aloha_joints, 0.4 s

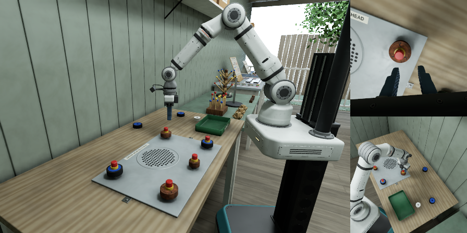R joints 4 33 105 0 42 -4, 583 -41 116, -1 0 -100, 0 -100 0, 34. Torso joints 555. Base. Camera 526 928 448, 3 -95 -32, -100 -3 2
[0.077, 0.583, 1.831, -0.007, 0.737, -0.071, 0.31, 0.555, 0.000, 0.000, 0.000]

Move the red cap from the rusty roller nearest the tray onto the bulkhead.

[0.038, 0.662, 1.777, -0.003, 0.706, -0.035, 0.31, 0.555, 0.000, 0.000, 0.000]
